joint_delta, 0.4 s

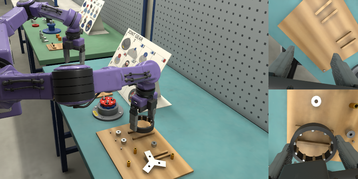R joints 120 52 50 94 82 88 -103, 537 -306 916, 0 0 -100, -94 -35 0, 91. L joints 113 56 79 124 -40 -109 -37, 403 172 992, 0 0 -100, 66 -76 0, 76. Torso joints 711. Base. Camera 134 -986 1490, 41 77 -48, 90 -44 6

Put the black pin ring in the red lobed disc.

R548453542565518551628493 L500501500501499500500500 B500500500
